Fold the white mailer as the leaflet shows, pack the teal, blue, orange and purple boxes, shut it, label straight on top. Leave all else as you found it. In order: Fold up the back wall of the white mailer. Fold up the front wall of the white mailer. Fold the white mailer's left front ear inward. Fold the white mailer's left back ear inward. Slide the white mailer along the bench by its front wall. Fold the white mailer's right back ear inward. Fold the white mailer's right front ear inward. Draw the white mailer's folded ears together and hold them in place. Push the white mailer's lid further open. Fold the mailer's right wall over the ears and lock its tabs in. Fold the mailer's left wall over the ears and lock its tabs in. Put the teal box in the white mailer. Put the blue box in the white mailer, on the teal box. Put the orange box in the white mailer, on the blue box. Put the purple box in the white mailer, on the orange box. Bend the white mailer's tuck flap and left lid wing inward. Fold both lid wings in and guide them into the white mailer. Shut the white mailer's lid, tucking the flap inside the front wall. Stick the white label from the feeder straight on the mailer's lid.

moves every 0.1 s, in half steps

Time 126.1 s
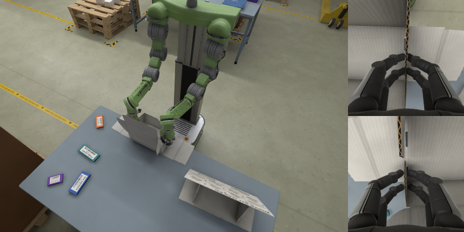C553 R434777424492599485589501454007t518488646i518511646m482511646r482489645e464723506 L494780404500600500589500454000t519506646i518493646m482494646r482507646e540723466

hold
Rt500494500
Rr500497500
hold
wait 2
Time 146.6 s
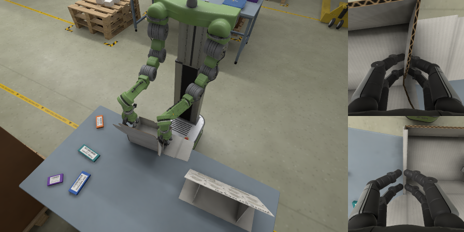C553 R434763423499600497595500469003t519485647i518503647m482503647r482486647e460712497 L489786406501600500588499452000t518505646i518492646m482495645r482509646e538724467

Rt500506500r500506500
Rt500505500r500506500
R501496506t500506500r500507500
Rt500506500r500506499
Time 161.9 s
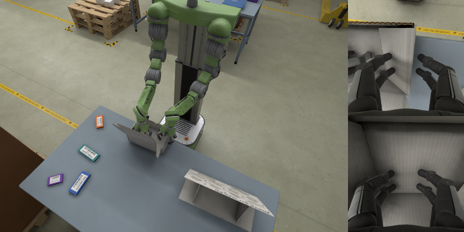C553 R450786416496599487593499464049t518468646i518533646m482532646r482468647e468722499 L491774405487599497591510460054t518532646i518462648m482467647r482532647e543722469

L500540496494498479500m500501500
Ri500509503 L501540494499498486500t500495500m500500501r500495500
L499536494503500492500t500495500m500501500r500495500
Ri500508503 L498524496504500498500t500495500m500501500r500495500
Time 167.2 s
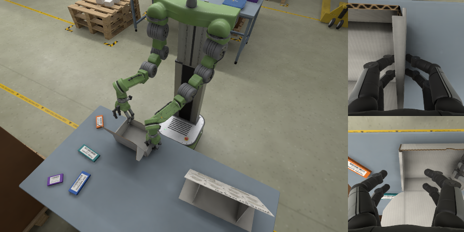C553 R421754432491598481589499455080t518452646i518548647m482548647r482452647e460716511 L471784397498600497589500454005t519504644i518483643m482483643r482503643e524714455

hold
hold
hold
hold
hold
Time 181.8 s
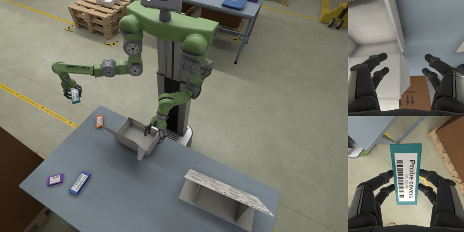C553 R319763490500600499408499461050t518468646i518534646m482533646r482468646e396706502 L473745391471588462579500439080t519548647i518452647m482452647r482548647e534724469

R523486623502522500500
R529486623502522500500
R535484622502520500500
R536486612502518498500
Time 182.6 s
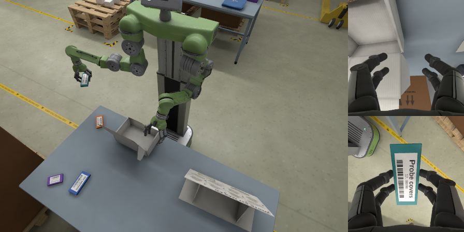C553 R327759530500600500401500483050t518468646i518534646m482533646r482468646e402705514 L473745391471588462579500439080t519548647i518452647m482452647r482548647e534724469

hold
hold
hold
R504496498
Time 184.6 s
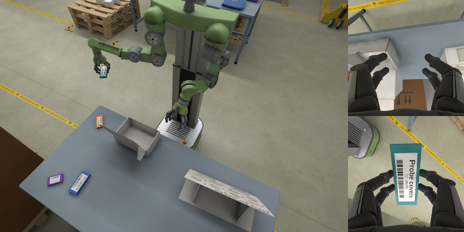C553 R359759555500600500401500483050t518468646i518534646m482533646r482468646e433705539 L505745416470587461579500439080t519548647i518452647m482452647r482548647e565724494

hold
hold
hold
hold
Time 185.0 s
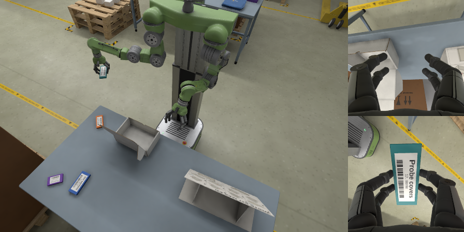C553 R358759554500600500401500483050t518468646i518534646m482533646r482468646e433705539 L504745416471588462579500439080t519548647i518452647m482452647r482548647e565724494

hold
hold
hold
R497498462500474500500
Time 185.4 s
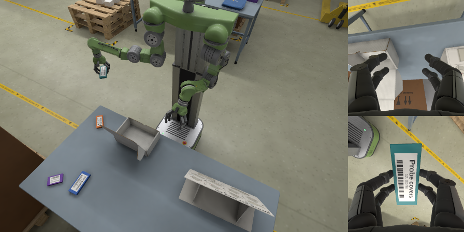C553 R358759554500600500401500483050t518468646i518534646m482533646r482468646e433705539 L504745416471588462579500439080t519548647i518452647m482452647r482548647e565724494

R495496425500450500500
R496498411500442500500
R496498411500440500500
R498498411500440502500
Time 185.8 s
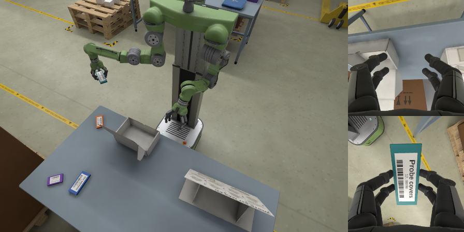C553 R357759536500600501416501445050t518468646i518534646m482533646r482468646e433706533 L504745416471588462579500439080t519548647i518452647m482452647r482548647e565724494

R502498412498440502500
R506498412498440500500
R510496413498442500500
R514498413498442500500
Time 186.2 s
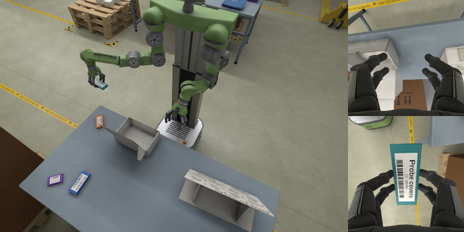C553 R357759517500600500449500414050t518468646i518534646m482533646r482468646e433708527 L504745416471588462579500439080t519548647i518452647m482452647r482548647e565724494

R518498413500440500500
R520498413500440500500
R524498414498442500500
R528498416498442500500
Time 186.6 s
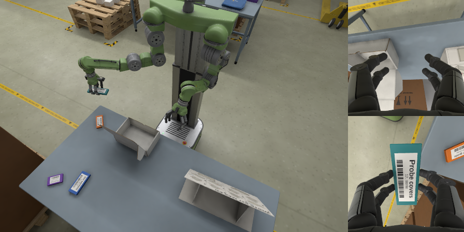C553 R361759498500600500492500400050t518468646i518534646m482533646r482468646e434709520 L504745415471588462579500439080t519548647i518452647m482452647r482548647e565724494

R532498416498442500500e507514470 Le500498500
R536496417498442500500
R537496419500440500500
R541498421500440500500
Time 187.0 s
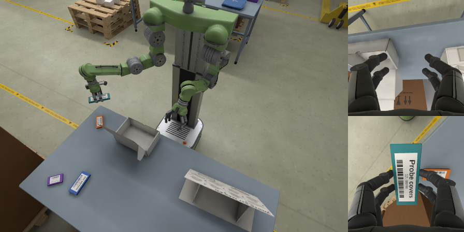C553 R368759479500600500536500407050t518468646i518534646m482533646r482468646e435711513 L504745416471588462579500439080t519548647i518452647m482452647r482548647e565724495

R545498422498442500500
R547498422498442500500
R549498426498442500500
R553498428498440500500
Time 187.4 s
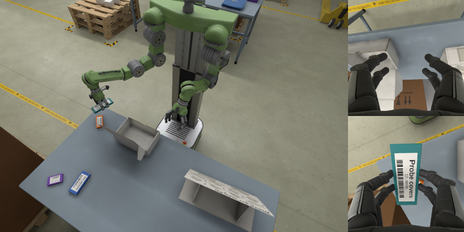C553 R378759462500600500573500432050t518468646i518534646m482533646r482468646e438712507 L504745415471588462579500439080t519548647i518452647m482452647r482548647e565724495

R557498429500440500500
R558498431500442500500
R562498433498442500500
R564498433498440500500
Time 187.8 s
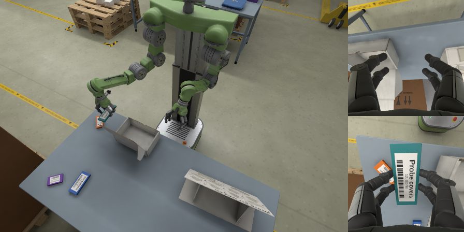C553 R390759447500600500596500471050t518468646i518534646m482533646r482468646e442713501 L504745415471588462579500439080t519548647i518452647m482452647r482548647e565724495

R566498436500440500500
R570498440500442498500
R573498444498442498500
R575498446498442500500
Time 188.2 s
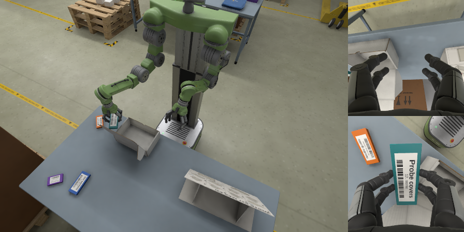C553 R403759434500600500600500510050t518468646i518534646m482533646r482468646e447713495 L504745415471588462579500439080t519548647i518452647m482452647r482548647e565724495

R577498447498440500500
R579498451500440500500
R581498453500442500500
R584498457498442498500
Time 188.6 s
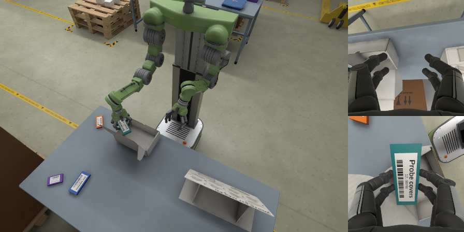C553 R422759421500600501582500557050t518468646i518534646m482533646r482468646e452714490 L504745415471588462579500439080t519548647i518452647m482452647r482548647e565724495

R586498459498442498500
R586498461500440500500
R581498467500444500500
R550498480498466498500
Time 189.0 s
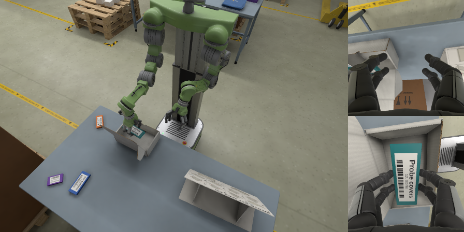C553 R440759413500600501549500587050t518468646i518534646m482533646r482468646e459714485 L504745415471588462579500439080t519548647i518452647m482452647r482548647e565724495

R516498495
hold
R498498504
R500498502
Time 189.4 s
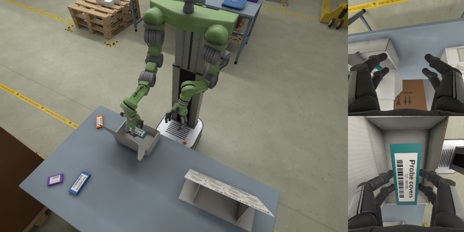C553 R442759412501600500545500589050t518468646i518534646m482533646r482468646e460715485 L504745415471588462579500439080t519548647i518452647m482452647r482548647e565724495

hold
hold
R500500504
hold
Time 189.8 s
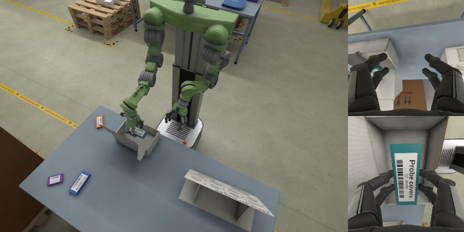C553 R442759412501600500545500589050t518468646i518534646m482533646r482468646e460715485 L505745415471588462579500439080t519548647i518452647m482452647r482548647e565724495

hold
hold
R500520502
R500542502
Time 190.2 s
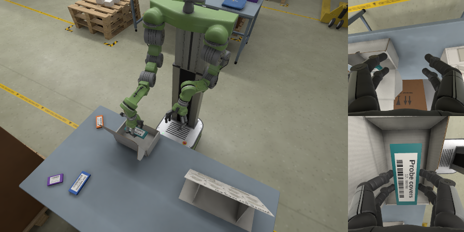C553 R442761412501600500545500589050t518468646i518534646m482533646r482468646e460716485 L504745415471588462579500439080t519548647i518452647m482452647r482548647e565724495

R502554502
R502554502
R500558504
R500560504
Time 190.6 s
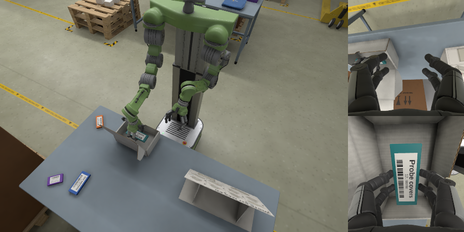C553 R442772412501600500545499589050t518468646i518534646m482533646r482468646e460721486 L504745415471588462579500439080t519548647i518452647m482452647r482548647e565724495

R500562502
R502556502
R502534502
hold
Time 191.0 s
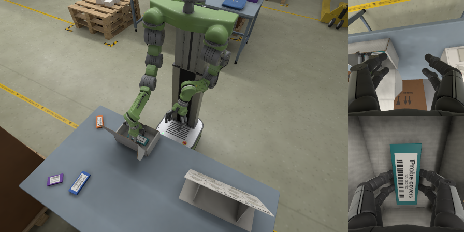C553 R442785412501600500545499589050t518468646i518534646m482533646r482468646e460725487 L504745415471588462579500439080t519548647i518452647m482452647r482548647e565724495

hold
hold
R500500502
R500504502
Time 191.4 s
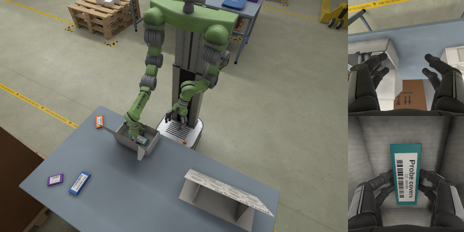C553 R442785412501600500545500589050t518468646i518534646m482533646r482468646e460725487 L504745415471588462579500439080t519548647i518452647m482452647r482548647e565724495

R500508502
R500508500
R500508500
R500510502
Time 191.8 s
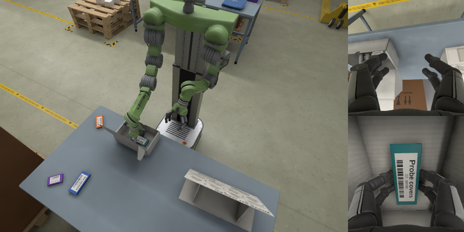C553 R442787412501600500545500589050t518468646i518534646m482533646r482468646e460726487 L504745415471588462579500439080t519548647i518452647m482452647r482548647e565724495

R500498502
hold
R500500502
hold
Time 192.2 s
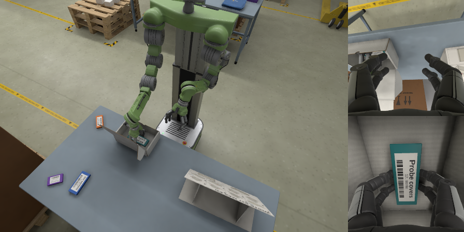C553 R442787412501600500545500589049t518468646i518534646m482533646r482468646e460726487 L504745415471588462579500439080t519548647i518452647m482452647r482548647e565724495

hold
hold
Rt500512497i500482496m500482496r500517496
Rt500504499i500494499m500494499r500506499
Rt500499500i500501500m500501500r500499500
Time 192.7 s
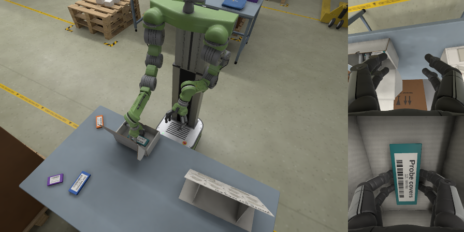C553 R442787412501600500545500589052t518467646i518535646m482535646r482467646e460726487 L504745415471588462579500439080t519548647i518452647m482452647r482548647e565724495

Rt500499500i500501500m500501500r500499500
Rt500498500i500501500m500501500r500498500
Rt500498500i500502500m500502500r500498500
Rt500494500i500505500m500505500r500495500
Ri500506500m500505500r500494500
Ri500506500m500503500r500494500
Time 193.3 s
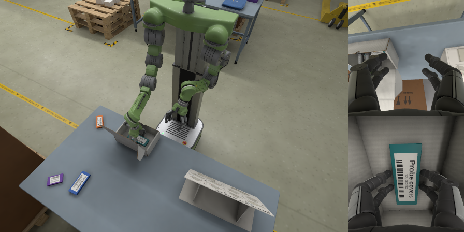C553 R442787412501600500545500589064t518461646i518540646m482540646r482462646e460726487 L504745415471588462579500439080t519548647i518452647m482452647r482548647e565724495

Rt500499500r500495500
Ri500503501r500496501
Ri500500501
Ri500499501r500499501
Ri500498500
hold
